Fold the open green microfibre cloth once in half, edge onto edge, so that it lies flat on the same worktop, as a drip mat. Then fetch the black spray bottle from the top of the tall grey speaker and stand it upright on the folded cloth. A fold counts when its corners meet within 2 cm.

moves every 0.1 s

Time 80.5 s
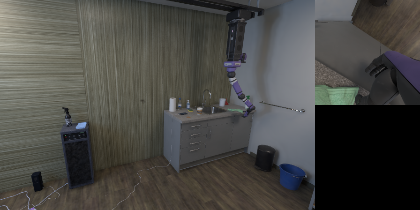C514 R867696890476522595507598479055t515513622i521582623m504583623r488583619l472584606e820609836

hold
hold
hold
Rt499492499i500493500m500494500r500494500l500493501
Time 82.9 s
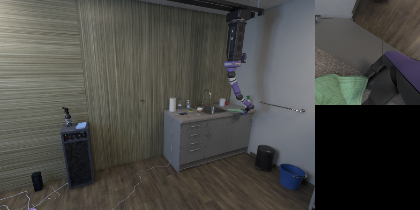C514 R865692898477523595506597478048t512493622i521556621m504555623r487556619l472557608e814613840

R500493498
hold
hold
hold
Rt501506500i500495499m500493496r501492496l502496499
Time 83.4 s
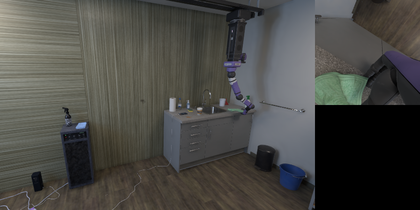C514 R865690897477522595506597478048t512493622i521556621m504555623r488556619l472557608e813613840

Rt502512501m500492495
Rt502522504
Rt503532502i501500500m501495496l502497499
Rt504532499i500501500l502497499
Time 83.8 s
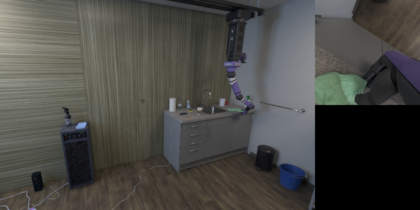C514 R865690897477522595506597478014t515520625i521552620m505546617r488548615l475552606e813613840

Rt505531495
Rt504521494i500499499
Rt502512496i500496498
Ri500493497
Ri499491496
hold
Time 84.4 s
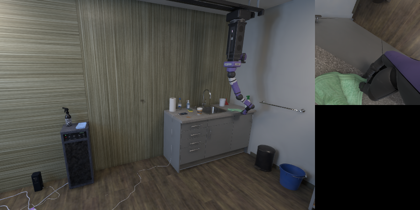C514 R865690897477522595506597478000t518539622i521554620m505545616r488548615l476551606e813613840

hold
R501496501498499497500
R502491503496498493500
R502486505493498489500
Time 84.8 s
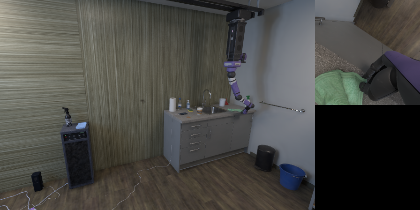C514 R865688898477528593513596475000t518540622i521554620m505545616r488548615l476551606e810614841

R503483506491499487500
R503480507490502486500
R504479507489505487500
R502478510488508488500
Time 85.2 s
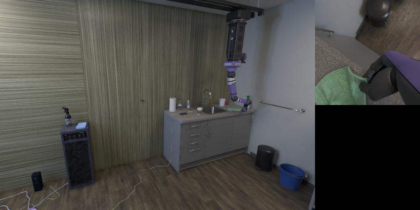C514 R867681900487545588529587460000t518540622i521554620m505545616r488548615l476551606e796619844

R503478513489511490500
R502478517491514493500
R503479519492515495500
R503481521494515497500
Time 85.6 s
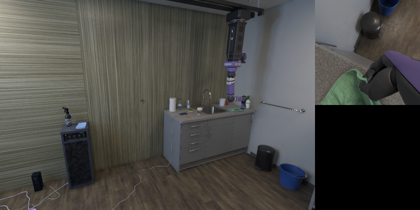C514 R869672908509557582527578443000t518540622i521554620m505545616r488548615l476551606e785621846

R502484521496514498500
R503486521498514499500
R503489522500513500500
R504491523501513501500
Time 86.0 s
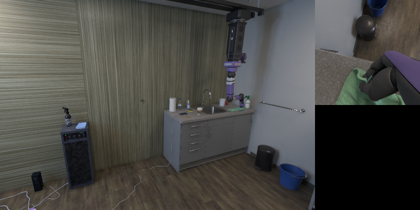C514 R870667917524558578516576437000t518540622i521554620m505545616r488548615l476551606e782621848

R504493524502513501500
R504495525502513502500
R504497524501513503500
R505500525501515504500
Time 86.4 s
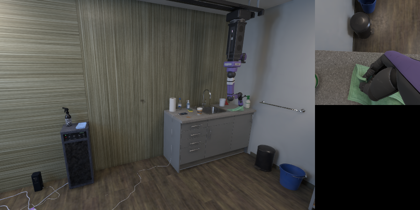C514 R872665927536558573502578438000t518540622i521554620m505545616r488548615l476551606e786620854

R504503525500517505500
R504505523498518506500
R503506523497517506500
R503509521496517507500
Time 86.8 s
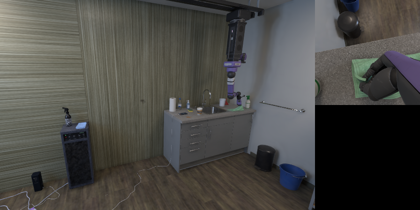C514 R873667936547563562480576438000t518540622i521553620m505545616r488548615l476551606e794616869

R504510519494517507500
R504510519490514506500
R503510518487510505500
R503511516485504503500
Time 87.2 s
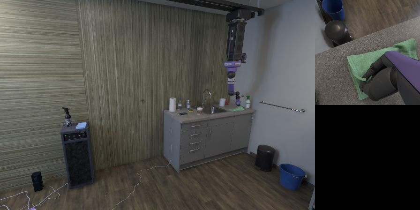C514 R875672944551574543463565433000t518540622i521553620m505545616r488548615l476551606e803605888

R503511513484498500500
R502511511485492499500
R501510510487489498500
R501508507490490498500
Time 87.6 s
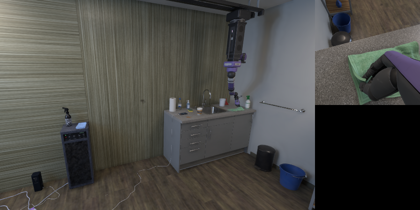C514 R876676948549580534473551418000t518540622i521553620m505545616r488548615l476551606e808590904

R500506505494492499500
R500504502497495500500
hold
hold
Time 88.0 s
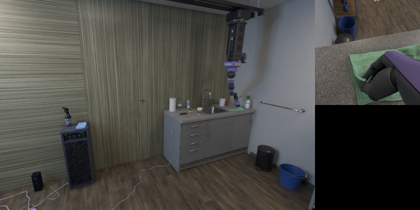C514 R876677949548581533479548415000t518539622i521553620m505545616r488548615l476551606e810584909

hold
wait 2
R499500508502499500500
R498501516504499500500
R496506521506498499500
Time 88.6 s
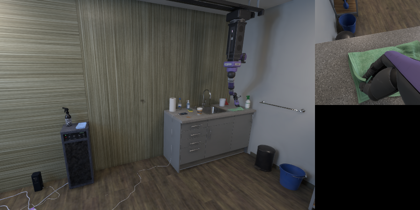C514 R875678953548580537479551416000t518539622i521553620m505545616r488548615l476551606e810584909

R496511520507497499500
R496516513506497500500
R499515507505498500500
R500509503
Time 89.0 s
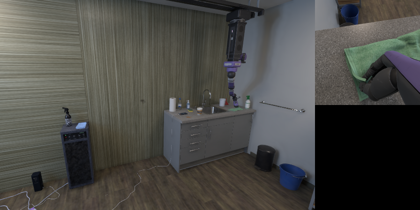C514 R874683959547576544483557420000t518539622i521553620m505545616r488548615l476551606e811583909

R499505500
hold
hold
hold
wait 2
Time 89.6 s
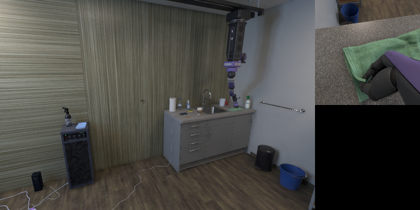C514 R874684959547576545483557420000t518539622i521553620m505545616r488548615l476551606e811582909

R501494495498501500500
R501488490496501499500
R500484486497501499500
R500481485498502499500
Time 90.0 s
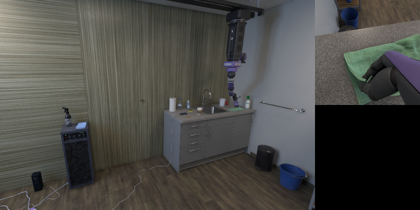C514 R874680955548577542482555418000t518539622i521553620m505545616r488548615l476551606e808589905

R500480483500502500500
R499480484503501500500
R497481483504500500500
R497480484505499500500
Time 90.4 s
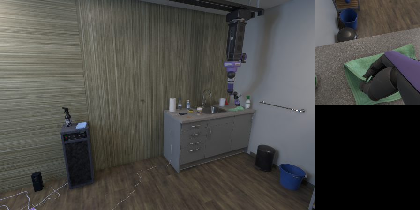C514 R874671948548576543481557420000t518539622i521553620m505545616r488548615l476551606e803598898

R498481487505498499500
R498486488504497499500
R498492494
R499497498501499500500
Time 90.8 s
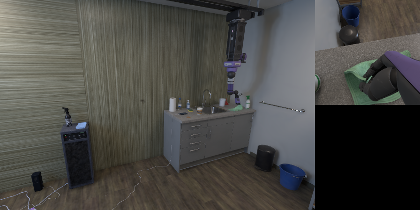C514 R873665944547573549484562423000t518539622i521553620m505545616r488548615l476551606e801603893

hold
hold
hold
hold
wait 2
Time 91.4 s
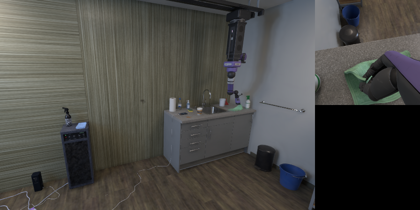C514 R873665944547573550484562423000t518539622i521553620m505545616r488548615l476551606e801603892

R499500510500503500500
R498500519500504500500
R498502527499503499500
R499507526498502499500
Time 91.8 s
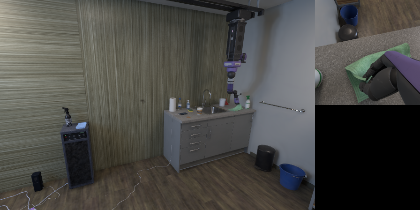C514 R872666952549573547482561423000t518539622i521553620m505545616r488548615l476551606e801599897

R499512526498500499500
R500516523498498499500
R501521519498497499500
R501522518500497499500
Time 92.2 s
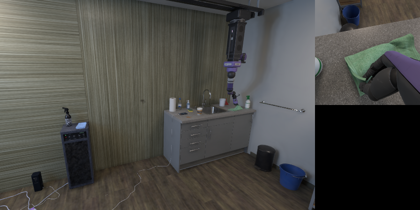C514 R872673961550574546484559421000t518539622i521553620m505545616r488548615l476551606e803592904

R501524514502497500500
R501524510503497501500
R502521506504499502500
R502516504504499502500e517476511
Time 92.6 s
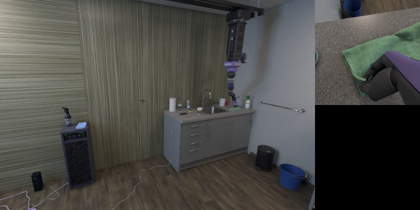C514 R872682965548572550485563423000t518539622i521553620m505545616r488548615l476551606e808585908

R500511502504500502500e515476511
Re509486506
hold
hold
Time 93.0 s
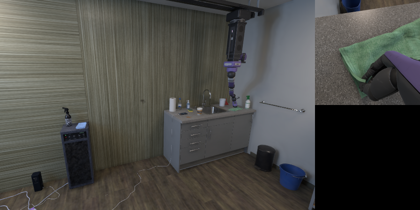C514 R872684966547572552484564425000t518539622i521553620m505545616r488548615l476551606e812579911

hold
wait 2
Rl498508502
Rl499513502
Rl499513502
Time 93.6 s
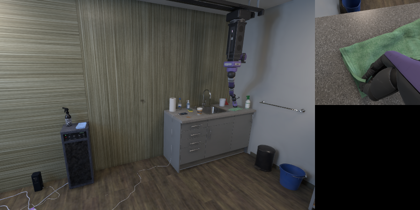C514 R872684966547572552485564425000t518539622i521553620m505545616r488548615l474557607e812579911

Rl500510501
Rl499509500
Rl499509500
Rl499509499
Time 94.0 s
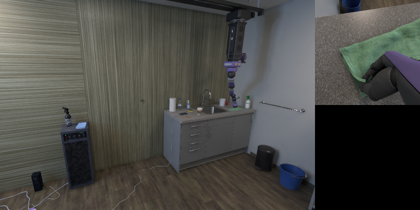C514 R872684966547572552485564425000t518539622i521553620m505545616r488548615l473570608e812579911

hold
hold
R500501499
R500501499499499500500
